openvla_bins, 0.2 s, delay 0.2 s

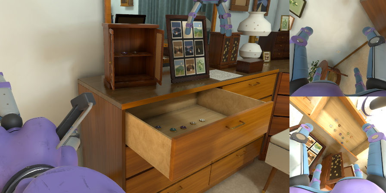R 262 -280 983, -3 95 32, -82 17 -55, 195, tips 0 -110 179, 109 0 179, 0 109 179, -109 0 179. L -226 79 365, -65 -9 76, 76 -12 64, 195, tips 0 110 179, 110 0 179, 0 -110 179, -110 0 179. Camera 499, 3 -95 -32

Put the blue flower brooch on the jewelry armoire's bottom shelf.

123 134 119 126 126 132 229 128 137 128 119 128 128 128 119 128 137 128 128 128 128 128 128 128 128 255 128 128 128 128 128 128 128 128 128 128 128 128
